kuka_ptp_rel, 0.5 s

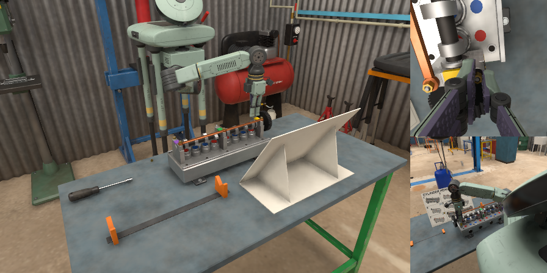R joints 44 109 -72 100 -68 104 -20, 687 73 175, 0 0 -100, -99 15 0, 7. Torso joints 601. Base. Camera 1553 -669 652, -77 44 -47, 51 86 -3

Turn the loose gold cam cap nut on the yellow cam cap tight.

PTP_REL {A1 1.51, A2 6.10, A3 -4.80, A4 -0.11, A5 4.76, A6 -5.61, A7 50.14}
GRIP(4.6)
